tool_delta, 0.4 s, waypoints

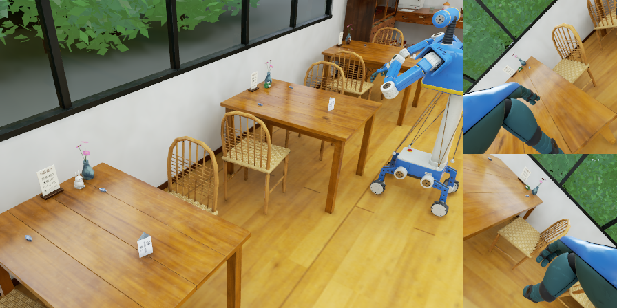R 1343 1061 3254, 0 100 0, -80 0 60, 52, tips 15 13 125, 21 80 126, 4 80 126. L 1170 1011 2935, 0 100 0, 79 0 -61, 96, tips 15 12 123, 21 -106 124, 4 -106 125. Base. Camera 1235, 0 49 87, 100 0 0

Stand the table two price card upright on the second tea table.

R500500500500500500499t500500500m500501500 L500500500500500500500 B500516500
